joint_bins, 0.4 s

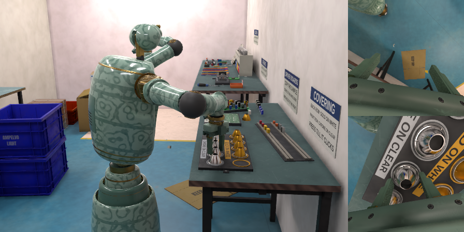R joints 113 85 -114 138 -129 97 -85, 347 -342 39, -1 0 -100, 94 33 -1, 57. L joints 126 1 73 109 22 120 24, 289 544 272, 0 0 -100, 0 100 0, 110. Torso joints 226. Base. Camera -267 -1584 564, 31 91 -26, 94 -33 -2

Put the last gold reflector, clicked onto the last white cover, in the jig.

133 129 134 130 132 138 123 132 128 128 128 128 128 128 128 255 128 128 128 128
